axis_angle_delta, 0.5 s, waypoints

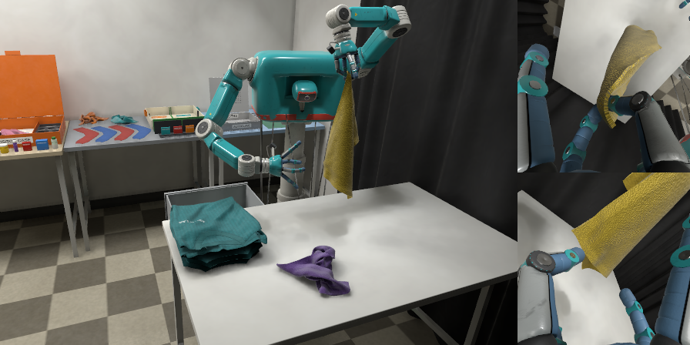R 416 -80 1062, 8 100 -1, 100 -8 0, 58, tips 0 -36 123, 96 0 109, 0 36 123, -93 0 111. L 435 76 1410, 25 24 -94, -10 -96 -27, 0, tips 0 6 119, 76 0 122, 0 -6 120, -83 0 119. Base. Camera 1773 -472 1615, -91 15 -39, 15 99 3

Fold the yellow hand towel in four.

right position: -0.1 -0.3 -0.4; rotation: 0.71 0.07 -0.70 0.7; gripper: 5.8; thumb: 0.0 0.0 0.0; index: 0.0 0.0 0.0; middle: 0.0 0.0 0.0; ring: -0.4 0.0 -0.4
left position: 0.4 0.0 -0.1; rotation: -0.30 0.07 0.95 13.8; thumb: 0.0 -1.6 -1.1; index: 0.0 0.0 0.0; middle: 0.0 2.3 -1.9; ring: -0.2 0.0 -0.1
base: 0.0 0.0 0.0
